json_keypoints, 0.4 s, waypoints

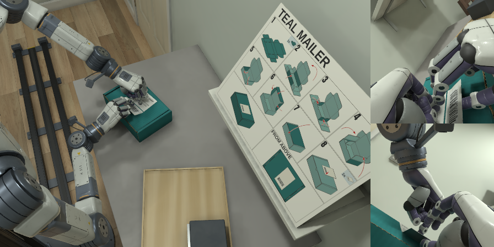R 512 35 97, 89 -1 -46, 46 0 89, 22, tips 14 27 125, 24 64 126, 6 64 126, -10 41 66, -21 39 59. L 562 34 81, 13 -31 -94, -36 87 -34, 0, tips 21 -44 80, 17 -47 124, 6 -43 74, -10 -40 66, -22 -39 60. Base. Camera 170 -659 1096, 37 41 -83, 74 -67 0
{"right": {"points": [405.4, 36.0, 151.5, 502.6, 35.1, 78.1, 521.7, 35.2, 115.3], "thumb": [14.2, 27.1, 125.4], "index": [24.0, 64.2, 125.8], "middle": [6.1, 63.7, 125.5], "ring": [-10.0, 40.6, 66.0], "little": [-21.2, 38.8, 59.2]}, "left": {"points": [546.7, 71.7, 193.8, 558.8, 43.1, 77.5, 566.0, 25.7, 84.2], "thumb": [21.0, -44.2, 80.1], "index": [17.3, -47.0, 124.3], "middle": [6.0, -43.4, 74.2], "ring": [-9.9, -40.1, 66.2], "little": [-22.4, -39.1, 59.7]}, "base": [0.0, 0.0, 0.000]}

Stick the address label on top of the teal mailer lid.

{"right": {"points": [404.6, 35.9, 152.0, 502.4, 35.1, 79.9, 520.2, 35.1, 114.5], "thumb": [14.3, 30.5, 124.0], "index": [23.7, 64.3, 125.0], "middle": [6.1, 63.9, 125.6], "ring": [-10.1, 40.3, 65.8], "little": [-21.0, 38.8, 59.2]}, "left": {"points": [544.3, 71.5, 189.6, 555.9, 43.3, 73.1, 563.0, 25.9, 79.8], "thumb": [21.0, -44.3, 80.0], "index": [17.5, -44.2, 122.9], "middle": [6.1, -43.2, 74.4], "ring": [-10.0, -40.1, 66.1], "little": [-21.9, -38.5, 60.2]}}
